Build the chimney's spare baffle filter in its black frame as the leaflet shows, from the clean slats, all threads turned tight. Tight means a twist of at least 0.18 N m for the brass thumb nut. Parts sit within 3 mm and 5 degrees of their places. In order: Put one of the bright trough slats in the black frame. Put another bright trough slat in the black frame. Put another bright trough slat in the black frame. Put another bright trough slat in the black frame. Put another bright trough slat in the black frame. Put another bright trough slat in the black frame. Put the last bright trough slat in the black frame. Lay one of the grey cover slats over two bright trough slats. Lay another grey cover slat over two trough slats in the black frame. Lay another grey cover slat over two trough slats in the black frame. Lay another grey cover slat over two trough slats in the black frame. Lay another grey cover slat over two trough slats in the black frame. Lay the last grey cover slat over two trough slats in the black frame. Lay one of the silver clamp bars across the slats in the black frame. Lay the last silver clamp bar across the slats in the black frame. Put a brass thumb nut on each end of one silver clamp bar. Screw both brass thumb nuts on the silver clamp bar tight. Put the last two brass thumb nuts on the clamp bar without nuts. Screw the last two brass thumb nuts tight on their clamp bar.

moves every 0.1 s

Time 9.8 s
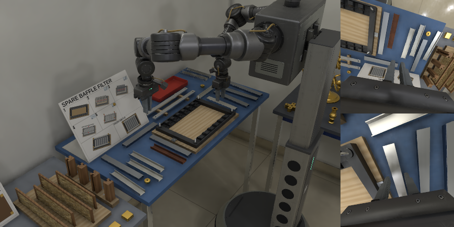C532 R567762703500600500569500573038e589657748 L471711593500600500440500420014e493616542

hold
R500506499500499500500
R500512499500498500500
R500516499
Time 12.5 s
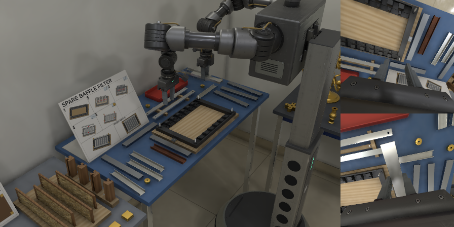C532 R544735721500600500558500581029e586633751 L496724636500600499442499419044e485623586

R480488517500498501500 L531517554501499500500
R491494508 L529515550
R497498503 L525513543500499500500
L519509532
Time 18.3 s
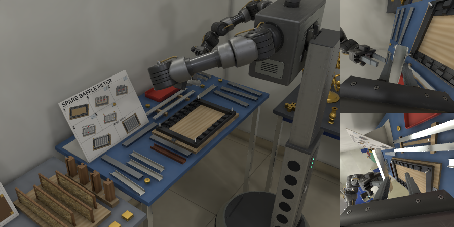C532 R529722711454559434534581548041e618653769 L524722680546559566467581451029e489656576

R513517519532499478500 L484517476468501522500
R513516519531499478500 L483516475468500521500
R513515519532500478500 L482515474468500522500
R514514520532500478500 L481514473468500522500e507468564
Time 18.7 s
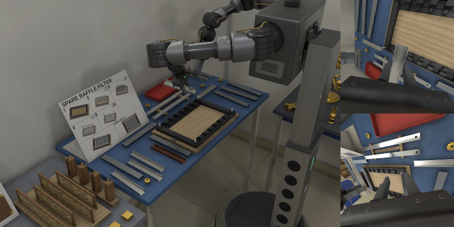C532 R534729719477591467552540575041e602638764 L517729670523591533448541425029e487641592

R514513520532500478500 L482513474468500522500e513472567
R511509516526500482500 L486509480474500518500
R506504507514500490500 L493504489485500510500
hold
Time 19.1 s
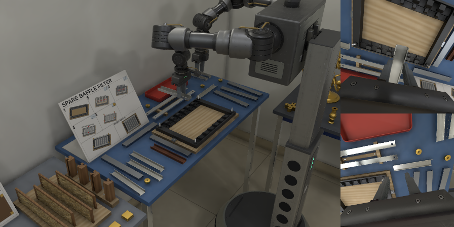C532 R538732726499600499557501582041e586632751 L510732662500600501443501418029e491634612

hold
hold
R500501499
hold
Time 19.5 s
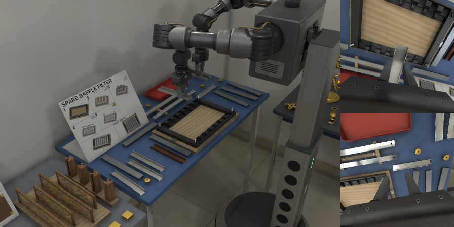C532 R538732726500600500557500582041e585632750 L511732662500600500443500418029e491634613

hold
L501500501
hold
hold
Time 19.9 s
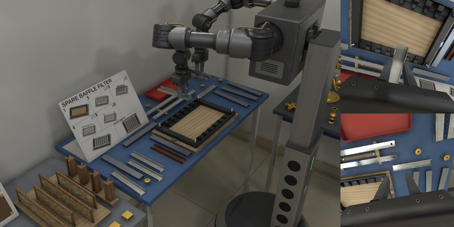C532 R538732726500600500557500582041e585632750 L511733662500600500443500418029e492634613

hold
B500500501
B504500510
B510500528
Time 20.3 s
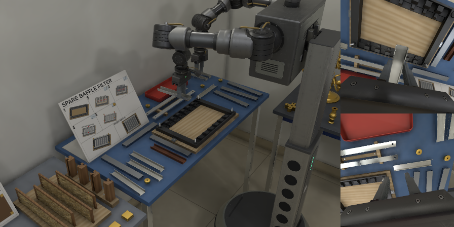C532 R536732725500600500556501583041e584632750 L510732661500600500444500417029e491634612

R499500499 L499500499 B516501546
R496501498 L496502498 B519501557
B521501560
R498500498 B519501554
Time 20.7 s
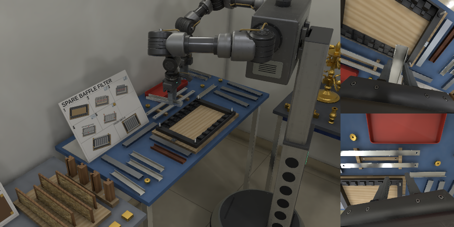C532 R513733712500600500542500591041e559632745 L497733644500600500458500409029e488634595

B514501541
B507500522
R505498503
L503498503
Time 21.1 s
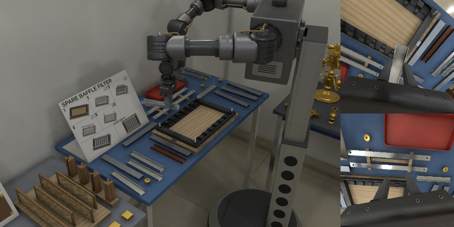C532 R506732706500600500536500593041e546632741 L495733638500600500464500407029e487634586

hold
hold
hold
hold
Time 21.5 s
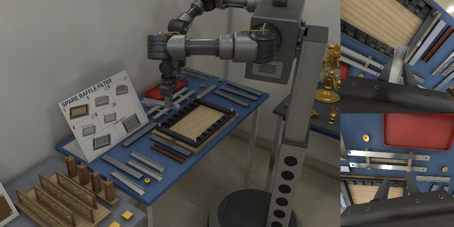C532 R506732707500600500537500593041e546632742 L494733639500600500464500407029e487634586

hold
hold
hold
hold
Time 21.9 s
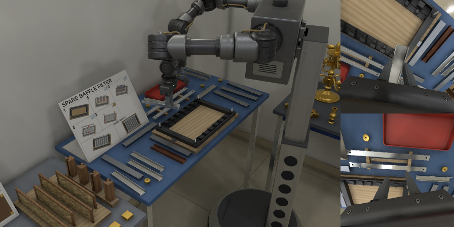C532 R507732707500600500537501593041e546632741 L495733639500600500464500407029e487634586

R503502511 L503505500500517500500
R508504524500501500473 L507509501500534500500
R515507542500503500500 L510510501500545501500
R519509554500504500500 L510508503501547501500e501497508
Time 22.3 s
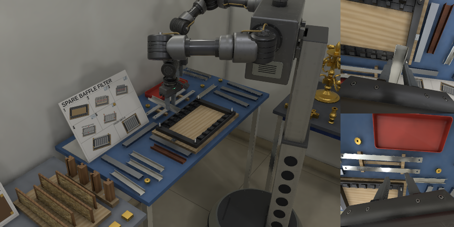C532 R510734718500600500539500592033e550632748 L497736639500600500426500432029e487635588

R523510564500506500500 L509508502500548500500e501496509
R523511567500507500500e533501539 L508507502500547500500e502495509
R524511569500507500500 L507508500501547500500
R522510569500507500500 L506506501501548500500
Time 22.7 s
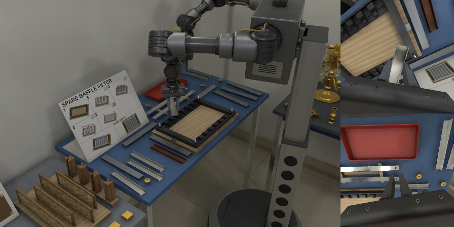C532 R519738745500600499547501588014e564633763 L500739640500600501400500491029e488633591

R524512568500508500500 L506508500501548500500
R524511570501508500500 L506506501501548500500e501503504
R524511569501507500500 L506507501501547500500e501503504
R523511569500507500500 L505507501500547500500e501507503
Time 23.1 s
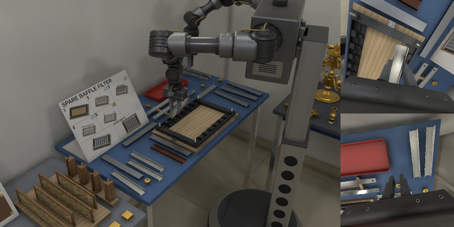C532 R529743772500600500556500583014e576635773 L503742640501600501416500554029e488634593

R523514567500506500500e524516514 L505508500500547500500e502510500
R522517564500506500500 L505507500501548500500e501506503
R518527550501504500500 L505508500501548500500e501507502
R512535534 L505508500500547499500e501507502
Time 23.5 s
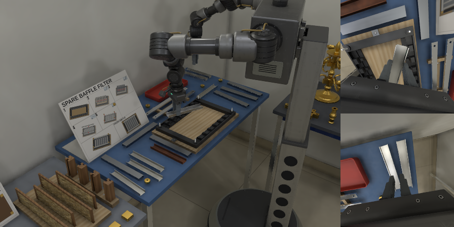C532 R537752795500600499561500579014e583642776 L505745640502600501467500594029e489636594

R505536517501501500500 L506509500500547499500e502511504
R500528505 L504509500500547499500e502509505
R499516499 L504511500500548500500e502508505
L505512499500546500500e502512503
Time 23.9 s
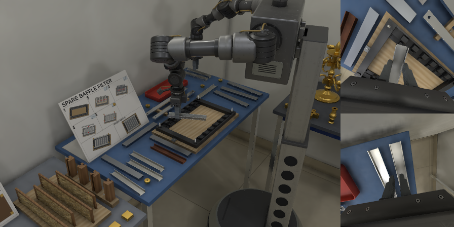C532 R538762798501600500562500578014e580652772 L506749640503600499523500597029e490640596

L506515500500539500500e503515504
L506520501500530499500e504520503
L503523501500517500500e505525501
L501521500
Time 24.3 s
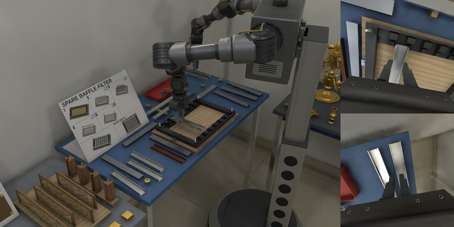C532 R538761798500600500562500578014e580652773 L508757641503600498562500578029e491648597

L500514499500501500500
L500505499
hold
hold
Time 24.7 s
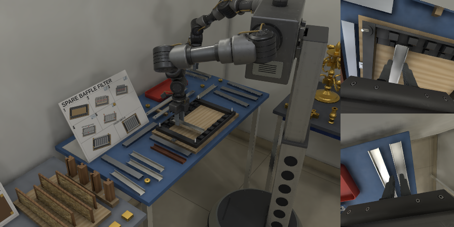C532 R538761798500600500562500579014e580652773 L508760640503600498562500578029e492651597

hold
hold
hold
L499499499
hold
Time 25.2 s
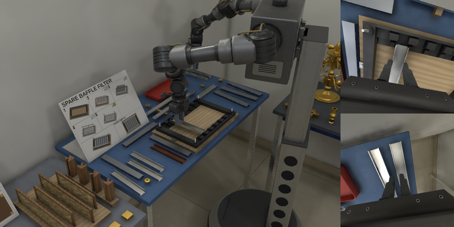C532 R538761798500600500562500579014e580652773 L508759640503600498562500578029e492651597

hold
hold
R500507500 L500504500499500499500
R501514499 L500508500498500498500
R501518499 L500509500
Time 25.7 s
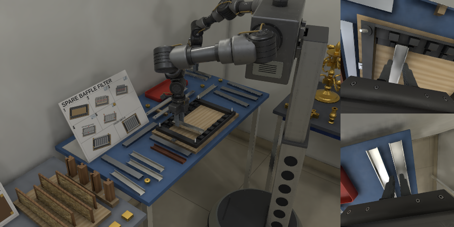C532 R538765797500600500562500579014e579654771 L508761640504600496562500578029e492652597

R501515500 L500507500
R500510500500500501500 L499505501
R500506500 L498503502
L498501501501500501500
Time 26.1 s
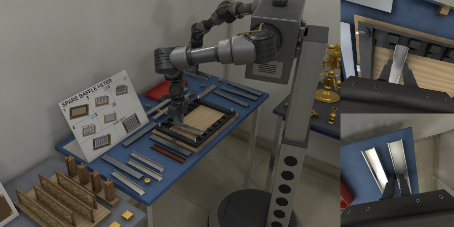C532 R538769797500600500562500579014e579658769 L507763641505600496562501578029e493654598

L500501500502500502500
L500501500502500502500
hold
hold
R500500500500500500486 L500500500
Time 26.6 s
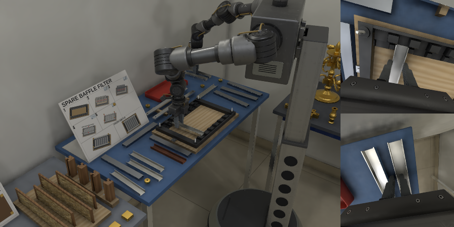C532 R538769797500600500562500579014e579659769 L507764641502600498562500578029e493654597

hold
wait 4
L500500500500500500510
L500500500500500500507
hold
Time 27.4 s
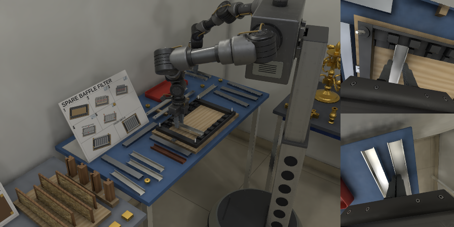C532 R538769798500600500562500578001e579659769 L507764641502600498562500578029e493654597

hold
hold
hold
R500493500 L500494500
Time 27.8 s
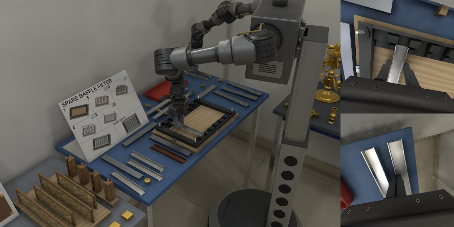C532 R538769797500600500562500579001e579659769 L507764641502600498562500578036e493654597

R500482500 L500484500
R501468497 L499472497500500501478
R501456491 L497463492
R503454479 L491465482
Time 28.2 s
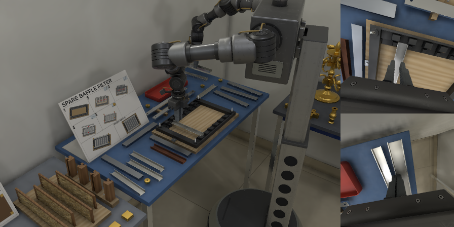C532 R538756796499600500562500578001e583649775 L506752639501600498562501578014e490647595

R504462463 L483476469
R505477446499500499500 L476488455
R504489434 L470496445501500500500e494488447
R505497428 L467500440e497490439
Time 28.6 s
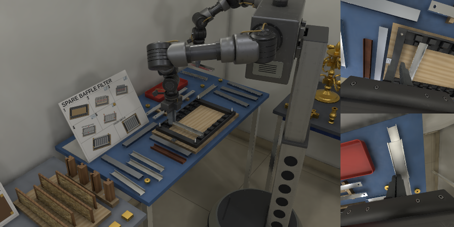C532 R540747774500600500562500578001e589640780 L496747621501600498562500578014e487640578

R507500426e489501494 L465500439e502498434
R507500427499500499500e481502490 L467500439
R507500427 L467500438500500501500
R507501428 L467501439501500501500e513500445
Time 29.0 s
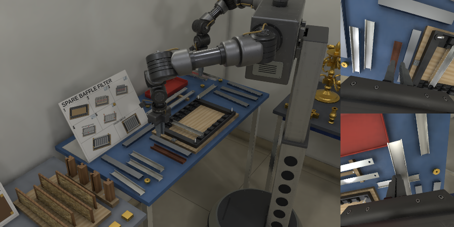C532 R543747745501600500562500578001e583641776 L483747597501600499562500578014e489639553

R506500428499500499500 L467500440e516501447
R507500427 L468502440
R507500427499500499500 L469506443
R507500427499500499500 L474515452500500501500
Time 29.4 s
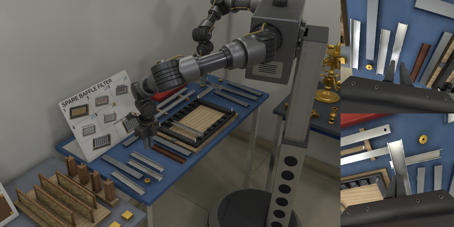C532 R545747716501600499562500578001e569646766 L470749574501600500562500578014e494639536

R506500428 L482526467
R506500428499500499500e457512448 L490531481e504523500
R506502430 L495528493e503523503
R506509438 L498520498
